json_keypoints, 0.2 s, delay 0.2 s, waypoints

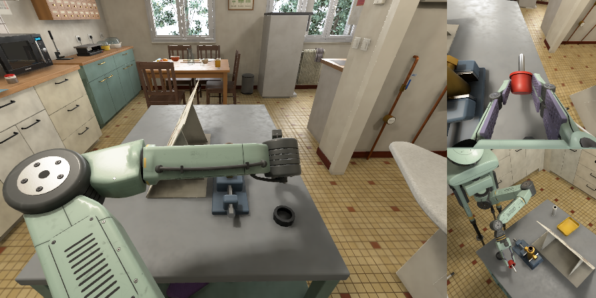R 745 -86 103, 75 -12 -65, -4 -99 13, 40. Base. Camera 244 11 487, 83 11 -55, 13 -99 0
{"arm": {"points": [655.1, -72.0, 181.1, 746.1, -56.4, 98.8, 743.6, -115.8, 106.6]}, "base": [0.0, 0.0, 0.000]}

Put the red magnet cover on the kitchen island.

{"arm": {"points": [654.5, -78.0, 131.1, 748.2, -69.8, 52.6, 739.6, -118.8, 52.9]}, "base": [0.7, 0.0, 0.000]}
